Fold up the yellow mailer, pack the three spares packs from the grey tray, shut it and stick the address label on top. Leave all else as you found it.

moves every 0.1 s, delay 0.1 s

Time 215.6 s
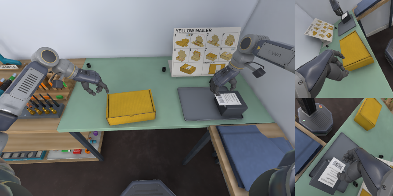C552 R597627356547588501412547497045t515517625i521577625m504577626r487577621l472580609e612547288 L443625354500600500405500469024t515466624i521405626m504450625r488449622l472447609e391592279

Lt500496500
Lt500496500
Lt500496500
Lt500496500
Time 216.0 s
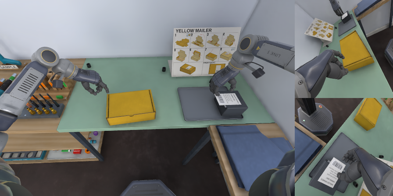C552 R597627356547588501412547497045t515517625i521577625m504577626r487577621l472580609e612547288 L443625354500600500405500469019t515461624i521405626m504450625r488449622l472447609e391592279

Lt500494498i500504500m500501499r500485500l500485500
Lt501488495i499508501m500503498
Lt500499500i500503500m500499500r500504500l499500500
Li500503499m500499500r500506500l500506500
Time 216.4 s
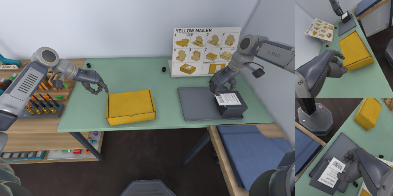C552 R597627356547588501412547497045t515517625i521577625m504577626r487577621l472580609e612547288 L443625354500600500405500469010t516454623i521409626m504450625r488438622l472435610e391592279

Li500501499r500507499l501507499
Li500504500r500505499l501507499
Li500506500
Ll500504500
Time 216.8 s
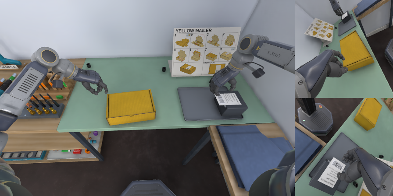C552 R597627356547588501412547497045t515517625i521577625m504577626r487577621l472580609e612547288 L443625354500600500405500469010t516456624i521412625m504449625r487446622l472443609e391592279

Li500505500
Li500505500
Li500505500
Li500505500m500501500
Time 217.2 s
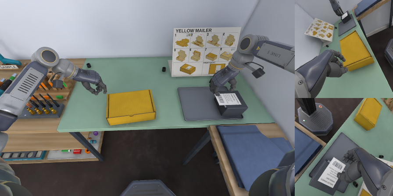C552 R597627356547588501412547497045t515517625i521577625m504577626r487577621l472580609e612547288 L443625354500600500405500469007t516456624i521419625m504449625r487449621l472447609e391592279

Li500505500
Li500505500
Li500505500
Li500505500
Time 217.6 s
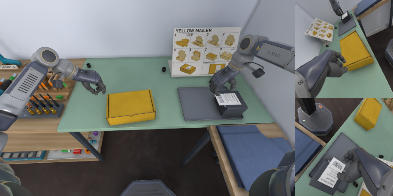C552 R597627356547588501412547497045t515517625i521577625m504577626r487577621l472580609e612547288 L443625354500600500405500469004t516456624i521426625m504450625r487449621l472447609e391592279

R499505498 Li500505500
R499515498 Li500505500
R499522498 Li500505500
R499522499 Li500505500
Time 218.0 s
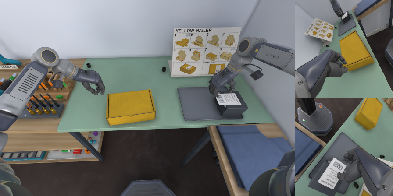C552 R597630356547588501412547497045t515517625i521577625m504577626r487577621l472580609e612549289 L443625354500600500405500469000t516456624i521432625m504450625r487449621l472447609e391592279

R500518499 Li500505500
R501513498 Li500505500
R502509499 Li500505500
R502508499 Li500505500
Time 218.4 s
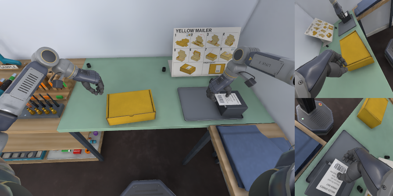C552 R597639356547588501412547497045t515517625i521577625m504577626r487577621l472580609e612553290 L443625354500600500405500469000t516456624i521438625m504450625r487449621l472447609e391592278

R501506499 Li500505500
Li500505500
Li500506500
R500499499 Li500504500
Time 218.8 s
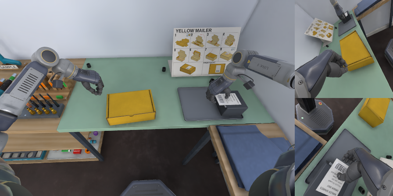C552 R598642356547588501412547497045t515517625i521577625m504577626r487577621l472580609e612555290 L443625354500600500405500469000t516457624i521444626m504450625r487449621l472447609e391592278

Lt500496499i500503499m500501500
hold
hold
R500499499
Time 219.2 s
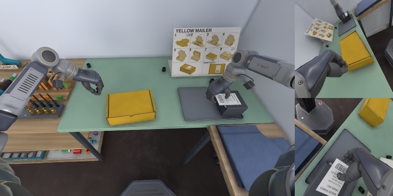C552 R598642356547588501412547497045t515517625i521577625m504577626r487577621l472580609e612555290 L443625354500600500405500469000t516457624i521446626m504450625r487449621l472447609e391592279

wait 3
R500499499t500507500i500495500m500494500r500495500l500495500
hold
Rt500506500i500495500m500494500l500495500
R500499499t500505500i500495500m500494500r500496500l500495500
Rt500504500i500495500m500494500r500496500l500495500
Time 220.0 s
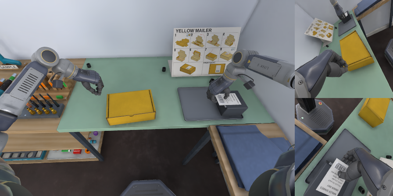C552 R598641356547588501412547497033t515523625i521572625m504571626r487573621l472575609e612555290 L443625354500600500405500469000t516456624i521446626m504450625r487449621l472447609e391592279

Rt499505500i500495500m500494500r500496500l500495500
Rt499505500i500495500m500494500r500496500l500495500
Rt500505500i500495500m500494500r500496500l500495500
Rt500505500i500495500m500494500r500496500l500495500
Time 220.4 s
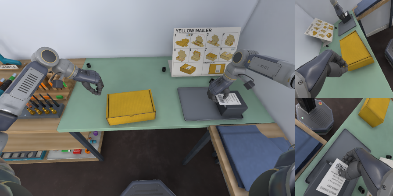C552 R598641356547588501412547497021t515529625i521566625m504563626r487568621l472568609e612555290 L443625354500600500405500469000t516456624i521446626m504450625r487449621l472447609e391592279

Rt500505500i500495500m500494500r500496500l500494500
Rt500505500i500495500m500494500r500496500l500494500
Rt500505500i500495500m500494500r500496500l500494500
Rt500505500i500495500m500494500r500496500l500494500
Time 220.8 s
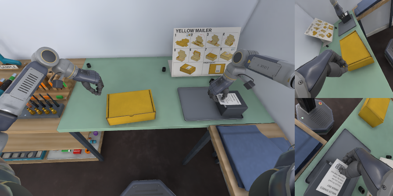C552 R598641356547588501412547497008t515535625i521559626m504556626r487563621l472561609e612555290 L443625354500600500405500469000t516456624i521446626m504450625r487449621l472447609e391592279

Rt500500499i500494500m500496499r500496500l501494500
Rt500504499i500498500r500494500l501494500
Rt501509497i500497498r500489500l500495500
Rt501514496i500496497m501497498
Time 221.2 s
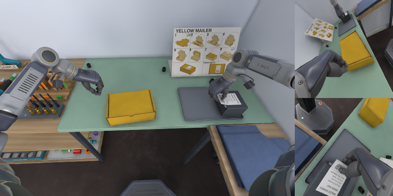C552 R598641356547588501412547497004t515535625i521555626m503552626r487557621l472554610e612555290 L443625354500600500405500469000t516456624i521446626m504450625r487449621l472447609e391592279

Rt501515495i500495498m501496498r501498499l500499500
Rr501496498
hold
Rt501512496m500496498r501496498
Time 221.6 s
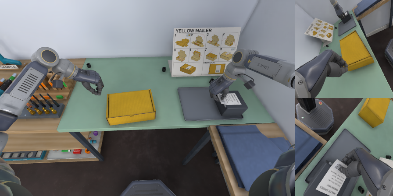C552 R598641356547588502412548497000t515538624i521554625m504552626r487554622l472551609e612555290 L443625354500600500405500469000t516456624i521446626m504450625r487449621l472447609e391592279

hold
hold
hold
hold
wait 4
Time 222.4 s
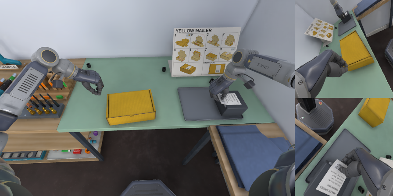C552 R598641356548588501412548497000t515538624i521554625m504552626r488554622l472550609e612555290 L443625354500600500405500469000t516456624i521446626m504450625r487449621l472447609e391592279

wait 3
R500499499
R503494499500500502500l502500500
R506488499500501503500
R512480499500501504500
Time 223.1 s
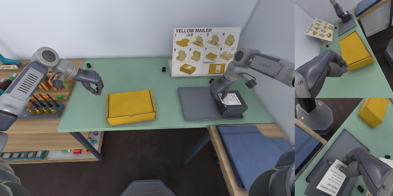C552 R599639356546589502411546497000t515540624i521553625m504552626r488554622l472550609e612554290 L443625354500600500405500469000t516456624i521446626m504450625r487449621l472447609e391592278

R517473499500500506500t500507498r501495497
R521469500500500507500t501508498
R524466500499500507500l500501500
R523464500499500507500i499496498m500497499r500497498
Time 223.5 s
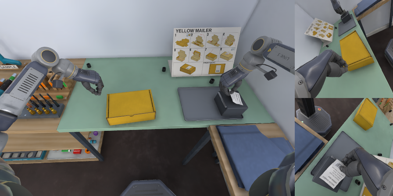C552 R606628356538593501408538497000t515541624i521554625m504551625r488553621l473549609e614552286 L443625354500600500405500469000t516456624i521446626m504450625r487449621l472447609e391592279

R522464500500500507500l499501500
R518467500500500507500
R512474499499500506500
R505486499
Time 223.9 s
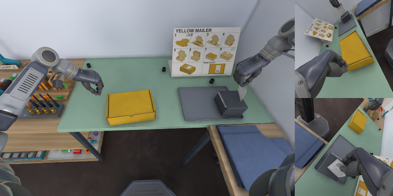C552 R615613357527596501404527497000t515541624i520554625m504551625r488553621l473549608e614549286 L443625354500600500405500469000t516456624i521446626m504450625r487449621l472447609e391592279

R501495499
hold
hold
hold
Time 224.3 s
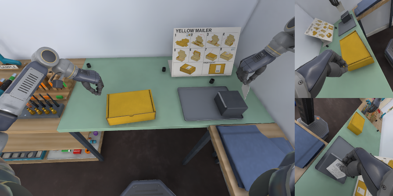C552 R616611356526597500404526496000t515541624i520554625m504551625r488553621l473549608e613549287 L443625354500600500405500469000t516456624i521446626m504450625r487449621l472447609e391592279

hold
hold
hold
hold
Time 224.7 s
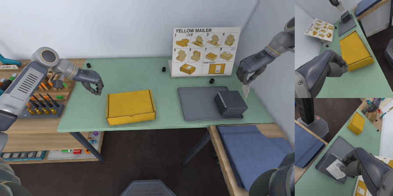C552 R616611356526597500404526496000t515541624i520554625m504551625r488553621l473549608e613549287 L443625354500600500405500469000t516456624i521446626m504450625r487449621l472447609e391592279

hold
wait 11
R474500496500492500500
R449500493500484500500e501498498
R440499492501480500500e499500502
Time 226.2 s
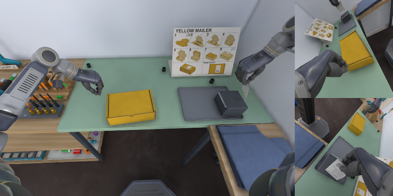C552 R611611356526597502404526492000t515541624i520554625m504551625r488553621l473549608e613548286 L442625354500600500405500469000t516456624i521446626m504450625r487449621l472447609e391592279

R441499492501480500500t500507498r500498499e495501508
R441500492500480499500e491502512
R441500493500480499500e488503515
R442500492501480499500
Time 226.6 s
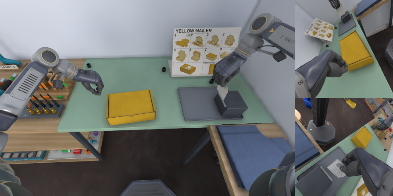C552 R585611354525596510411527463000t515541624i520554625m504551626r488553621l473549608e612548288 L443626354500600500405500469000t516456624i521446626m504450625r487449621l472447609e391592279

R442500492501481498500
R442500492502481498500
R442500492503480498500
R442500492504480497500
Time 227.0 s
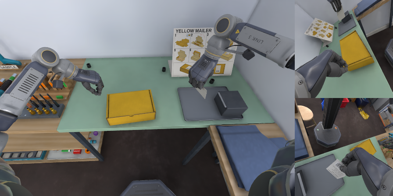C552 R560612351524595519427531439000t515541624i520554625m504551626r488553621l473549608e605548297 L443626354500600500405500469000t516456624i521446626m504450625r487449621l472447609e391592279

R443500492505480496500
R443500491506480496500e465502523
R443500491507480496500
R443500491508481496500
